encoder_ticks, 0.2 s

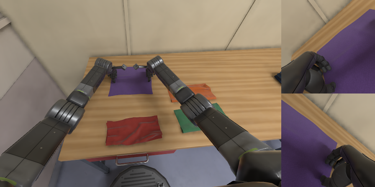R joints 57 6 -38 47 16 -60 30, 690 -126 815, 1 0 -100, 100 -5 1, 33, tips 15 23 124, 21 70 125, 4 73 125, -13 69 122, -28 71 110. L joints 60 2 -37 38 19 -54 21, 702 108 815, 1 0 -100, -100 6 -1, 33, tips 15 -23 124, 21 -70 125, 4 -73 125, -13 -69 122, -27 -71 110. Torso joints 303. Base. Head -6 49. Camera 86 -8 1389, 63 -7 -77, -10 -99 0
2698,2111,1612,2581,2230,1371,2386,33,15,23,124,21,70,125,4,73,125,-13,69,122,-28,71,110,2735,2073,1622,2486,2268,1429,2290,33,15,-23,124,21,-70,125,4,-73,125,-13,-69,122,-27,-71,110,303,0,0,2048,1983,2601

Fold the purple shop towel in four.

2688,2116,1611,2594,2226,1370,2391,7,17,43,119,21,60,123,4,67,124,-13,66,122,-28,68,109,2725,2078,1620,2500,2264,1428,2296,8,17,-42,119,20,-60,123,4,-66,123,-13,-67,122,-27,-69,110,302,0,0,2048,1983,2601
